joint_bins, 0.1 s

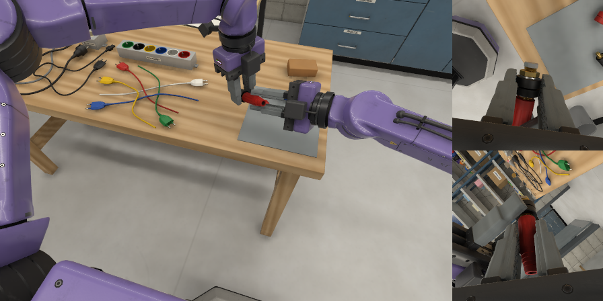R joints 94 41 80 104 -24 -17 -121, 531 67 199, 23 94 -25, -50 -11 -86, 21. L joints 125 26 58 83 101 91 70, 552 105 187, 0 -12 -99, 79 -61 8, 27. Torso joints 674. Camera 120 20 577, 56 16 -81, 28 -96 0

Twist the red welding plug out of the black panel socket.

128 128 128 128 127 128 127 0 128 128 128 128 128 128 128 0 128
